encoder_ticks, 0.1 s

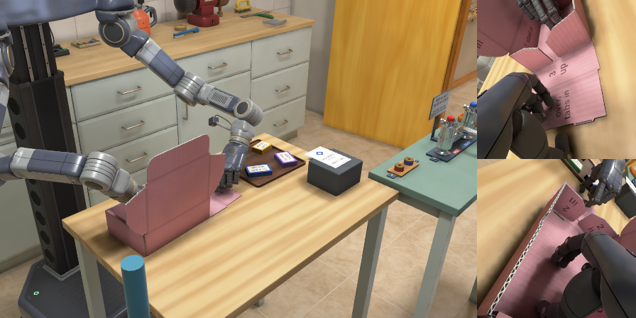R joints 36 53 -66 67 81 -76 -69, 534 -124 17, 5 1 -100, 7 100 1, 57, tips 15 11 124, 24 83 125, 6 82 125, -10 40 66, -21 39 59. L joints 34 49 -56 57 81 -74 -73, 561 142 0, 3 -12 -99, -22 97 -13, 26, tips 17 -18 107, 16 -75 107, 6 -43 74, -10 -40 66, -22 -39 60. Torso joints 559. Base. Camera 1305 -756 741, -53 70 -48, 79 61 1
2457,2650,1296,2806,2964,1188,1261,57,15,11,124,24,83,125,6,82,125,-10,40,66,-21,39,59,2433,2610,1407,2695,2971,1206,1218,26,17,-18,107,16,-75,107,6,-43,74,-10,-40,66,-22,-39,60,559,0,0,2048

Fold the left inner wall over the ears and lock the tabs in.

2450,2635,1287,2783,2953,1207,1244,58,16,14,125,24,91,125,6,82,125,-10,40,66,-21,39,59,2419,2610,1408,2686,2969,1216,1220,26,17,-18,107,16,-76,108,6,-44,75,-10,-40,67,-21,-39,59,557,0,0,2048
